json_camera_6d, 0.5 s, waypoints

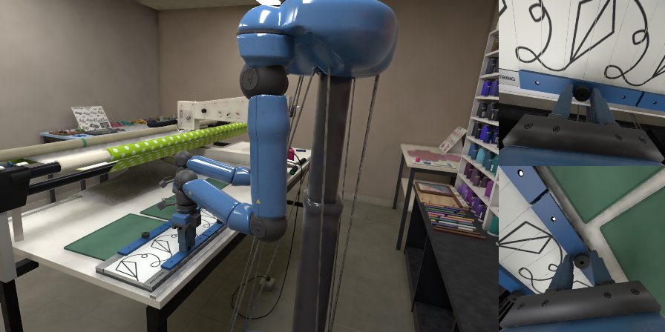R -280 191 1297, -5 97 25, -71 -21 68, 34. L -209 265 1024, -4 97 25, 39 -21 90, 35. Base. Camera 1422, 5 -97 -25
{"right": {"position": [-0.280, 0.191, 1.297], "rotation": [-0.706, 0.140, -0.695, -0.707, -0.208, 0.676], "gripper": 0.034}, "left": {"position": [-0.209, 0.265, 1.024], "rotation": [-0.921, -0.133, 0.367, 0.388, -0.213, 0.897], "gripper": 0.035}, "base": [0.000, 0.000, 0.000]}

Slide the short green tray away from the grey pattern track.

{"right": {"position": [-0.279, 0.165, 1.290], "rotation": [-0.676, 0.149, -0.722, -0.735, -0.202, 0.647], "gripper": 0.034}, "left": {"position": [-0.208, 0.238, 1.017], "rotation": [-0.921, -0.133, 0.367, 0.388, -0.213, 0.897], "gripper": 0.035}, "base": [0.000, 0.000, 0.000]}
